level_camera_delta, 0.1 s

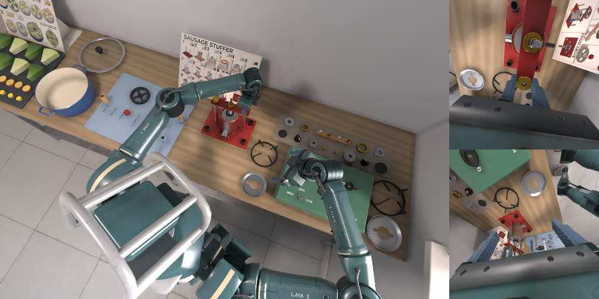R 228 755 223, -27 91 33, -62 10 -78, 110. L 108 845 515, -1 100 1, 43 0 90, 29. Base. Camera 1081, 2 93 36, 100 -2 0

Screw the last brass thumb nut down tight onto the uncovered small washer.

R500500500 L502501499499560500471 B500500500
